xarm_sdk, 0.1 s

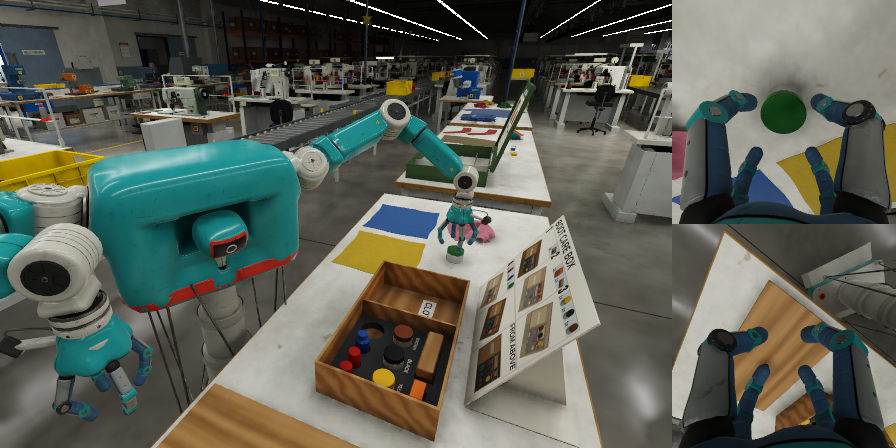R 373 -242 202, 1 0 -100, -35 94 0, 48, tips 0 -30 123, 31 0 123, 0 31 123, -31 0 123. L 234 718 70, 0 0 -100, 75 -66 0, 73, tips 0 43 123, 43 0 123, 0 -43 123, -43 0 123. Base. Camera 817 -185 616, -73 52 -43, 58 81 -1
right.set_servo_cartesian([373.4, -242.4, 201.6, 179.9, 0.5, -159.3])
right.set_gripper_position(325)
right.move_thumb(0.0, -30.3, 123.4)
right.move_index(31.1, 0.0, 123.3)
right.move_middle(0.0, 31.2, 123.1)
right.move_ring(-30.9, 0.0, 123.4)
left.set_servo_cartesian([233.5, 718.4, 70.2, 180.0, 0.0, 48.4])
left.set_gripper_position(489)
left.move_thumb(0.0, 43.0, 123.3)
left.move_index(42.9, 0.0, 123.0)
left.move_middle(0.0, -43.0, 123.2)
left.move_ring(-43.2, 0.0, 123.5)
base.move(0.0, 0.0, 0.0)

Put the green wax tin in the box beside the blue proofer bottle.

right.set_servo_cartesian([373.6, -242.5, 201.6, 179.9, 0.5, -159.3])
right.set_gripper_position(326)
right.move_thumb(0.0, -30.4, 123.4)
right.move_index(31.2, 0.0, 123.3)
right.move_middle(0.0, 31.4, 123.1)
right.move_ring(-31.4, 0.0, 123.4)
left.set_servo_cartesian([235.5, 719.0, 58.8, 180.5, 0.1, 48.4])
left.set_gripper_position(437)
left.move_thumb(0.0, 39.6, 123.3)
left.move_index(38.8, 0.0, 122.5)
left.move_middle(0.0, -38.8, 122.7)
left.move_ring(-39.1, 0.0, 123.0)
